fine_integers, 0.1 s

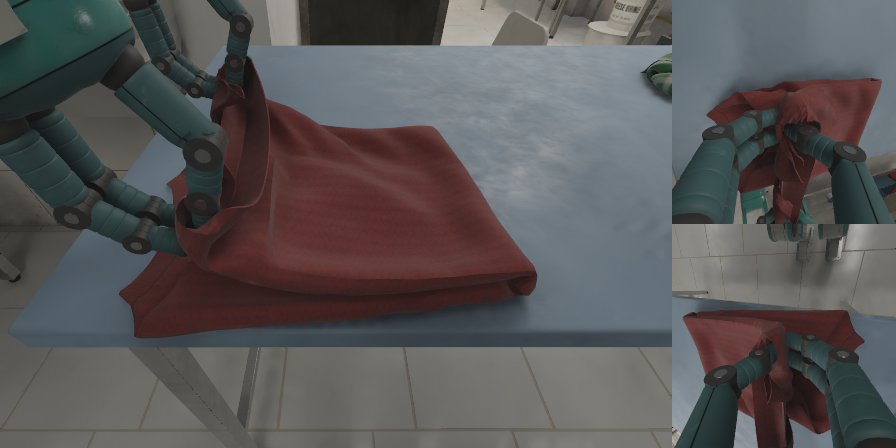R 342 95 901, 0 -35 -94, -9 93 -34, 2, tips 0 -11 146, 12 7 147, -12 8 146. L 540 115 911, -1 -34 -94, 9 -94 34, 1, tips 0 9 143, 12 -10 145, -12 -9 145. Base. Head 0 45. Camera 190 0 1047, 71 0 -70, 0 -100 0
34225,9493,90089,1440,-30714,5467,163,0,-1090,14600,1151,734,14671,-1151,834,14635,53982,11469,91064,27921,1194,-289,106,0,857,14305,1152,-1042,14533,-1151,-875,14466,0,0,0,-16,7800

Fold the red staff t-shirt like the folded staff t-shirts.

34043,10735,88322,1480,-30624,6294,0,0,1586,13102,1152,-1300,13623,-1152,-1126,13668,53906,12587,89426,27299,1169,-321,0,0,-987,13272,1151,590,13809,-1152,586,13773,-5,-2,0,-16,7805
